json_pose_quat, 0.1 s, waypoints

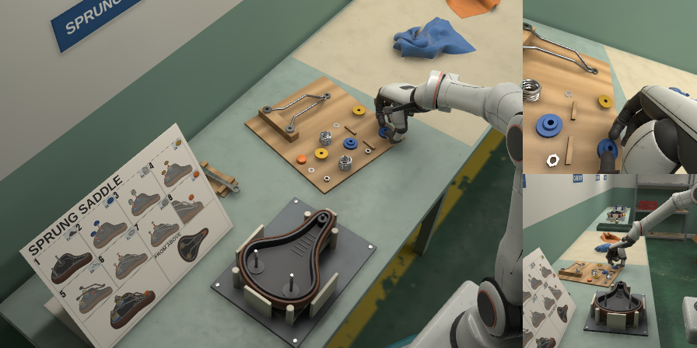R 582 -313 18, 4 7 -100, 85 -52 -1, 10, tips 24 45 154, 25 89 156, 9 62 105, -14 57 94, -31 56 85. Base. Camera 9 748 1256, 44 -45 -77, -72 -70 -1
{"arm": {"position": [0.582, -0.313, 0.018], "rotation": [0.023, -0.871, -0.489, -0.034], "gripper": 0.010, "thumb": [0.024, 0.045, 0.154], "index": [0.025, 0.089, 0.156], "middle": [0.009, 0.062, 0.105], "ring": [-0.014, 0.057, 0.094], "little": [-0.031, 0.056, 0.085]}, "base": [0.000, 0.000, 0.000]}

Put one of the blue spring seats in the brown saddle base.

{"arm": {"position": [0.582, -0.313, 0.014], "rotation": [0.026, -0.869, -0.493, -0.034], "middle": [0.008, 0.062, 0.105], "ring": [-0.014, 0.057, 0.093], "little": [-0.030, 0.056, 0.085]}}
